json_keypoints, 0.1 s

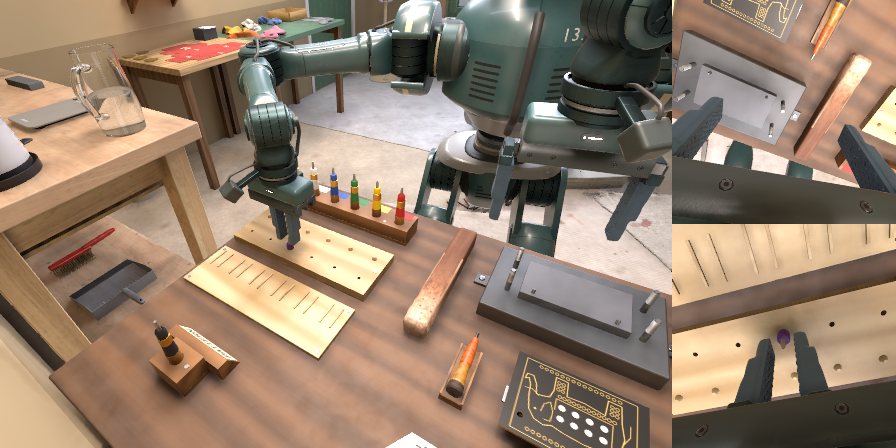R 442 -342 43, 0 0 -100, -22 -98 0, 20. L 479 42 200, 0 0 -100, 0 -100 0, 110. Base. Camera 870 -54 455, -72 -32 -61, -37 93 -5
{"right": {"points": [441.4, -342.8, 162.8, 445.9, -322.7, 42.9, 437.2, -361.9, 42.7]}, "left": {"points": [478.7, 42.4, 319.8, 478.6, -22.6, 199.8, 478.7, 107.4, 199.8]}, "base": [0.0, 0.0, 0.000]}

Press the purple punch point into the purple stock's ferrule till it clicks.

{"right": {"points": [441.3, -342.7, 155.7, 445.9, -322.6, 35.8, 437.2, -361.9, 35.6]}, "left": {"points": [478.4, 42.4, 319.7, 478.4, -22.6, 199.7, 478.4, 107.4, 199.7]}}
